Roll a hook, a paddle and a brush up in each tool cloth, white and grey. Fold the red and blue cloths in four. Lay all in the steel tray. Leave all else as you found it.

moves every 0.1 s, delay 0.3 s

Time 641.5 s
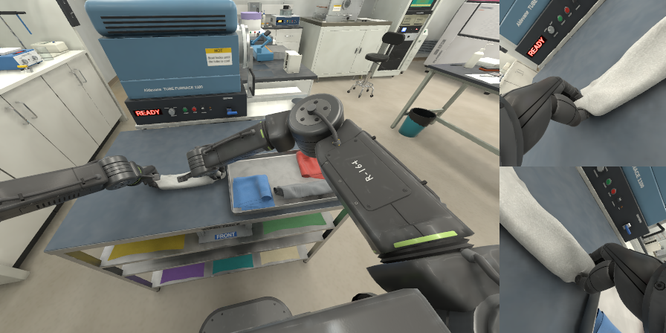C546 R468622354517598504478500598002t513536602i517549604m503551605r490547603l477549592e534544319 L415622345500600500520500402000t513464603i517451605m504452604r489455602l477453592e381551262

R501491500 L501490499
R501490500 L501490499l500501500
R501490499 L500490499
R501490499 L501490500
R501489500 L501489500
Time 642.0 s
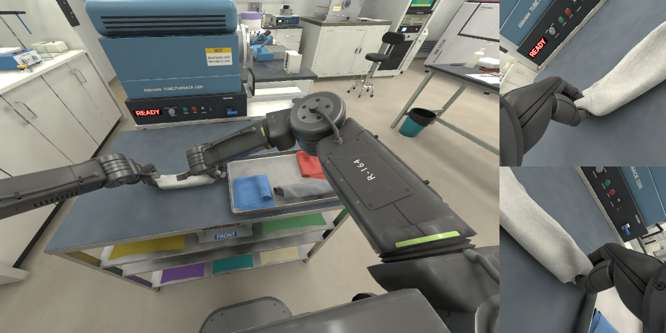C546 R468620354517598503478500598001t513536602i517549604m503550605r490547603l477549592e534543318 L415620345501600500521500402000t513464603i518451605m504453604r489456602l477454592e381550261

R501487501501500501500 L501487500501500500500
R501484501 L501484501502500501500
R501482501502500502500 L501482501
R501481502502500502500e503487498 L501480502502500501500
R501480502502500502500e503488498 L500480502502500500500
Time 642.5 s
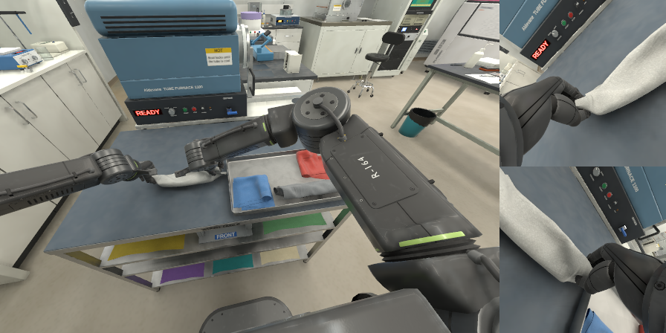C546 R468616354517599504478500598000t513536602i517549604m503550605r490547603l477549592e535541318 L415616345500600500521500402000t513464603i518451605m504453604r489456602l477455592e381549261

R501480502502500502500 L500480502503500500500
R501480502502500502500 L500480502e499492497
R501480502502500502500 L500480502503500501500e500490498
R501480502502500502500 L501480502e501491500
R501480502502500502500 L501481501502500501500
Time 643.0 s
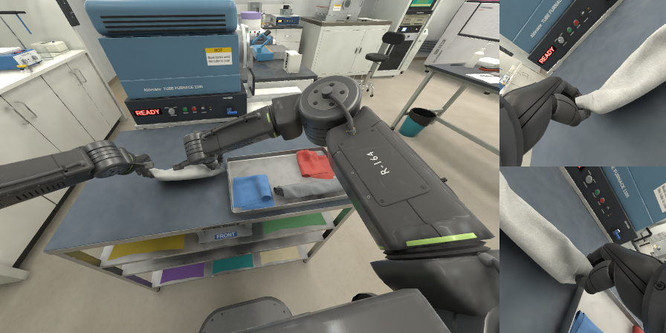C546 R468609355514599506478497598000t513536602i517549604m503550605r490547603l477549592e536536318 L415609346500600503521503402000t513464603i518451605m504453604r489456602l477455592e380547259

R501480502502500502500 L501480501502500501500
R501481502502500502500 L500480502503500501500
R500480502502500502500 L500480502
R500482501502500502500 L500481502502500500500
R501487501 L501486501
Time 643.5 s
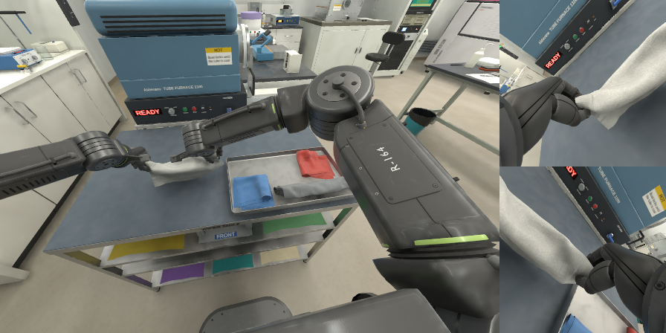C546 R468602356512599508478494597000t513536602i517549604m503550605r490547603l477549592e538533317 L414603347499600506521506402000t513464603i518451605m504453604r489456602l477455592e380544258

L501491500501500500500
hold
hold
R501498499
hold
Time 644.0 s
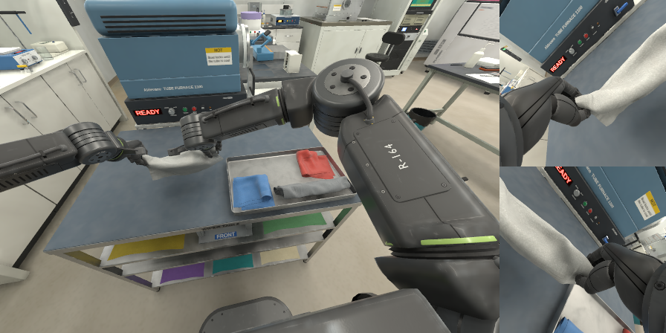C546 R467597357510599511478492597000t513536602i517549604m503550605r490547603l477549592e540530317 L414597348499600508521508402000t513464602i518451605m504453604r489456602l477455592e380542258

hold
hold
R503499500 L503499500
R511499503501500500500 L511499503501500501500
R520499506502500500500 L520499507502500501500
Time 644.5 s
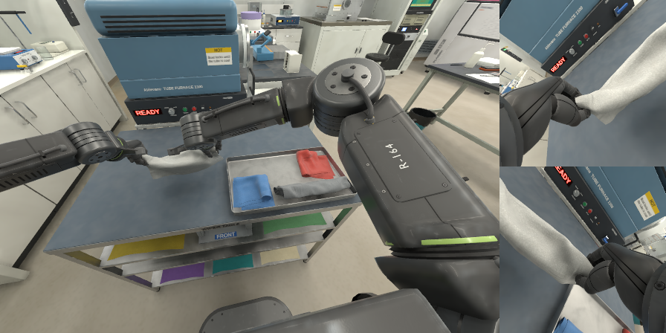C546 R467596357510599511478492597000t513536602i517549604m503550605r490547603l477549592e540530317 L414596348499600508520508402000t513464602i518451605m504453604r489456602l477455592e380542257

R528499509503500501500e523497502 L528498509
R532499510e526495501 L533498511503500501500
R534499511503500501500 L534498511503500501500
R534499511 L534498511503500501500
R534498511503500500500 L534498511503500501500e518495525
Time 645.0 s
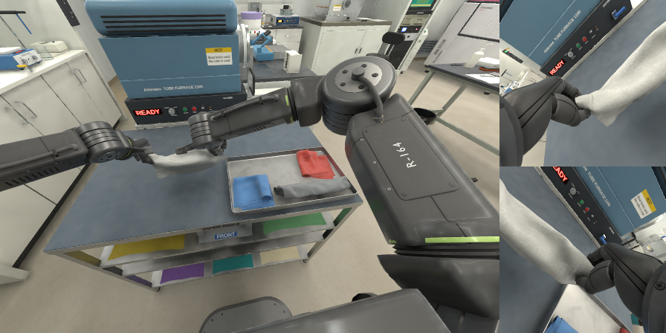C546 R472596359510599512478490597000t513536601i517549604m503550605r490547603l477549592e544530317 L418597350498600509520510403000t513464602i518451605m504453604r489456602l477455592e382542261

R534498511 L534498511503500501500
R534498511503500500500 L534498511503500501500
R534499511503500501500 L534498511503500501500
R534499511e528500497 L534498511503500501500
R534499512503500501500e527500496 L534498511503500501500
